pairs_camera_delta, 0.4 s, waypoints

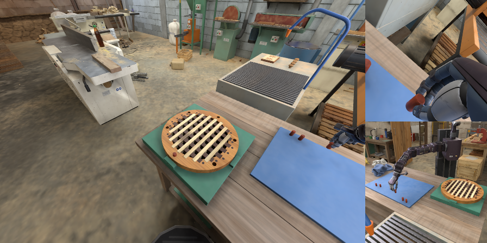R 650 97 551, 0 72 70, 70 -50 51, 8, tips 12 28 104, 20 51 105, 5 46 104, -8 34 50, -18 34 45. Base. Camera 536, 0 -71 -70

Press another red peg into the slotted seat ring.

position x=-45 y=-30 z=+20 rotation rx=+0.8 ry=+0.0 rz=+0.1 grip=-8 thumb thumb_x=+2 thumb_y=+5 thumb_z=-1 index index_x=-1 index_y=-5 index_z=-2 middle middle_x=+0 middle_y=+0 middle_z=+0 ring ring_x=+0 ring_y=+0 ring_z=-1 little little_x=+0 little_y=+0 little_z=+0 | base forward=+0 left=+0 turn_left=+0.0
